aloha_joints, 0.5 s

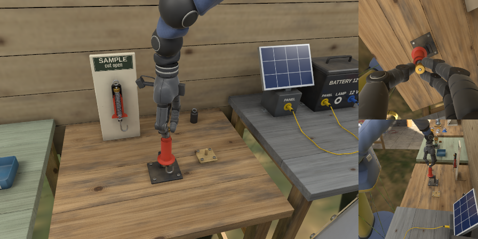R joints 133 7 -130 115 -44 26 -126, 642 58 215, 0 0 -100, 76 -65 0, 10, tips 0 -17 177, 15 17 178, -15 15 178. Torso joints 630. Base. Camera 60 318 678, 74 -38 -56, -44 -90 3
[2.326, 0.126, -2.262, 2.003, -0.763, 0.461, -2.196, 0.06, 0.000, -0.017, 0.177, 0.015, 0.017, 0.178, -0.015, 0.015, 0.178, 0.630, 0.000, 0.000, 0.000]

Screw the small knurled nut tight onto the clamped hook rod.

[2.247, 0.173, -2.160, 1.986, -0.908, 0.433, -1.237, 0.00, 0.000, -0.006, 0.173, 0.015, 0.009, 0.176, -0.015, 0.009, 0.176, 0.630, 0.000, 0.000, 0.000]
